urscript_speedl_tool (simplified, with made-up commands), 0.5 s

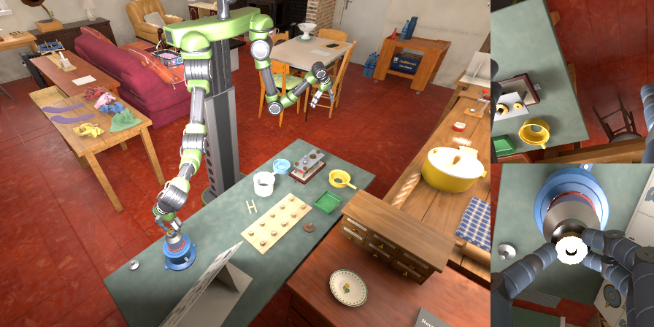R -336 899 615, 0 100 0, 95 0 -31, 20, tips 0 -22 144, 12 17 146, -12 15 146. L 477 808 1498, 0 100 0, 92 0 40, 126, tips 0 75 145, 12 -74 147, -12 -74 147. Base. Camera 1875, -2 66 75, 100 3 0

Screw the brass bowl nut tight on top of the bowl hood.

right: speedl(in_tool([0.001, 0.001, 0.000, 0.00, 0.00, -1.39]), a=5)
right: rq_move(201)
right: set_thumb([0.000, -0.018, 0.004])
right: set_index([0.000, 0.015, 0.004])
right: set_middle([0.000, 0.016, 0.004])
left: speedl(in_tool([0.000, 0.000, 0.000, 0.00, 0.00, 0.00]), a=5)
left: rq_move(0)
left: set_thumb([0.000, 0.000, 0.000])
left: set_index([0.000, 0.000, 0.000])
left: set_middle([0.000, 0.000, 0.000])
set_base([0.000, 0.000, 0.000])
